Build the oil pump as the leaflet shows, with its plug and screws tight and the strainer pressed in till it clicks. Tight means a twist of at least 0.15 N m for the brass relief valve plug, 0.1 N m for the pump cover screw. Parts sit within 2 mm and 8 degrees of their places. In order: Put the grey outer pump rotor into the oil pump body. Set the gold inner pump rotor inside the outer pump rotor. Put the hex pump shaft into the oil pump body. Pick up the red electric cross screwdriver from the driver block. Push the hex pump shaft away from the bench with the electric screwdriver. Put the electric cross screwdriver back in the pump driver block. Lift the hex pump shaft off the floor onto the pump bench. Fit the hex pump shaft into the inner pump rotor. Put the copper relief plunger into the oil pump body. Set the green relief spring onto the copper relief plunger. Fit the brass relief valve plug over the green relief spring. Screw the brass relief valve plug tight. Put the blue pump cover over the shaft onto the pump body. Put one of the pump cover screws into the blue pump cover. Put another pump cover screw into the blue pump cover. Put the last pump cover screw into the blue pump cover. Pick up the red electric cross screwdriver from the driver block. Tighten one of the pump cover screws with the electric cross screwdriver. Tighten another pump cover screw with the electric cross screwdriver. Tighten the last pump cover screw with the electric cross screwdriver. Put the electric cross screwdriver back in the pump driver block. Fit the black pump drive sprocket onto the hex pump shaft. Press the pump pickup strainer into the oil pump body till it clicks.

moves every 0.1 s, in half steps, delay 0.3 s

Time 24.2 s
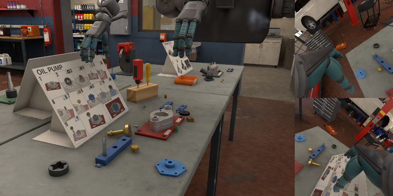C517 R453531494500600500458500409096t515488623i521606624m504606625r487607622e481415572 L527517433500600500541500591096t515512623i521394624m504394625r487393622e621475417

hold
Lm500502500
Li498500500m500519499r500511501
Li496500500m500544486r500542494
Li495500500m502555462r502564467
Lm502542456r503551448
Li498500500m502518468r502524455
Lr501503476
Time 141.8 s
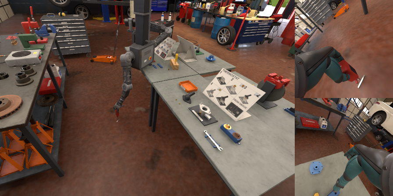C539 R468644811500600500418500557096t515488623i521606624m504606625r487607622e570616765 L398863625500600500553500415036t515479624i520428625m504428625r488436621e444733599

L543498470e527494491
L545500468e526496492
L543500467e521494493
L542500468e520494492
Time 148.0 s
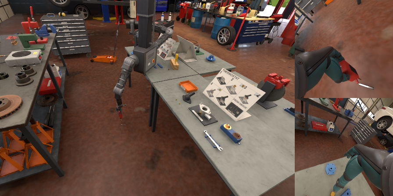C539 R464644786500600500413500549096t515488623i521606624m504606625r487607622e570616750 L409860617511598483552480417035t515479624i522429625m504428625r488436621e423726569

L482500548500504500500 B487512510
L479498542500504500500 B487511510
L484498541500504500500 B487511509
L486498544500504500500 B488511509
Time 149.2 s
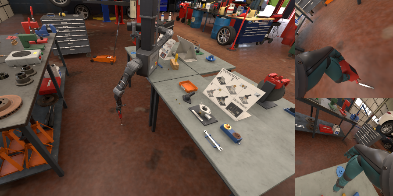C539 R461644766500600499409500542096t515488623i521606624m504606625r487607622e570616738 L409860616511598483552479417035t515479624i522429625m504428625r488436621e424727566

L490498518 B494506504
L494498517 B495505503
L497500514500502500500 B496504503
L496498510 B497502502
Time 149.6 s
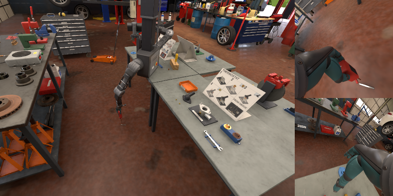C539 R461644761500600499409500541096t515488623i521606624m504606625r487607622e570616735 L409860617511598483552480417035t515479624i522429625m504428625r488436621e426727567

L497498508
hold
hold
hold
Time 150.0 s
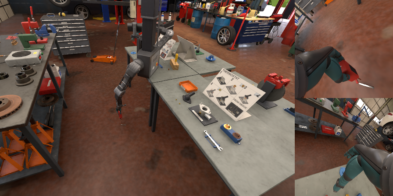C539 R461644759500600499408500540096t515488623i521606624m504606625r487607622e570616733 L409860616511598483552480417035t515479624i522429625m504428625r488436621e427727567

hold
hold
hold
hold
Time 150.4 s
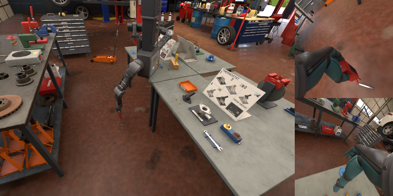C539 R461644759500600499408500540096t515488623i521606624m504606625r487607622e570616733 L409860617511598483552480417035t515479624i522429625m504428625r488436621e427727567

hold
L500502500
L500506500
L500506500
L500506500
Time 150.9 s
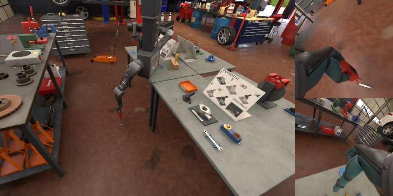C539 R461644759500600499408500540096t515488623i521606624m504606625r487607622e570616733 L409860617511598483552480417035t515479624i522429625m504428625r488436621e427727567

L500506500
L500506500e505504514
L499506501e504504516
L496506501e505504514
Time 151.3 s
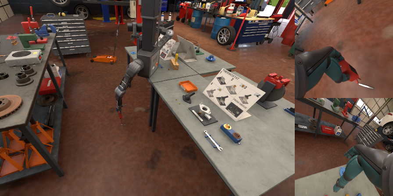C539 R461644759500600499408500540096t515488623i521606624m504606625r487607622e570616733 L409862617511598483552480417035t515479624i522429625m504428625r488436621e428728568

L497506500e508506509
L500506500e508506509
L500506500e510506510
L500506500e511508509
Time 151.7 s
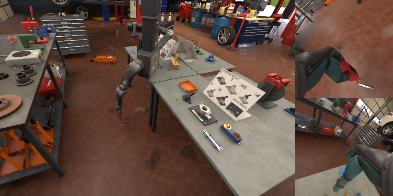C539 R461644759500600499408500540096t515488623i521606624m504606625r487607622e570616733 L409863617511598483552480417035t515479624i522429625m504428625r488436621e430729571

L500498497
hold
hold
hold
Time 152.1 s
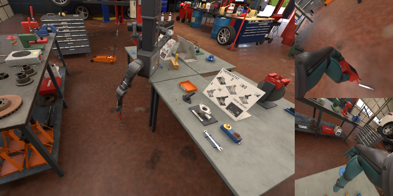C539 R461644759500600499408500540096t515488623i521606624m504606625r487607622e570616733 L408864617511598483552480417035t515479624i522429625m504428625r488436621e432730573

L501498501i498526491r501500500
hold
hold
L499496499
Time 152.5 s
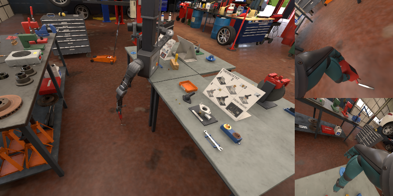C539 R461644759500600499408500540096t515488623i521606624m504606625r487607622e570616733 L409864617511598483552480417035t515479624i522429625m504428625r488436621e431730572

R500500500
hold
hold
hold
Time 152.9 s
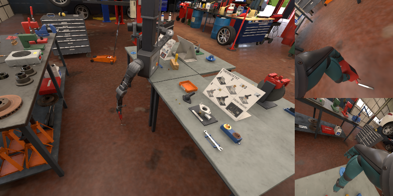C539 R461644759500600499408500540096t515488623i521606624m504606625r487607622e570616733 L409864617511598483552480417035t515479624i520429625m504428625r488436621e430729571

hold
hold
L499498501
L497498503
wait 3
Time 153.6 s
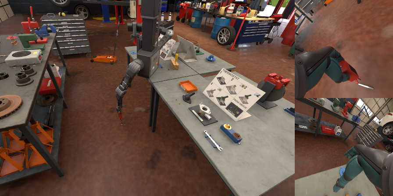C539 R461644759500600499408500540096t515488623i521606624m504606625r487607622e570616733 L409863617511598483552480417035t515479624i520429625m504428625r488436621e430729571

L499498490
L498500480
L498500474
L498500477
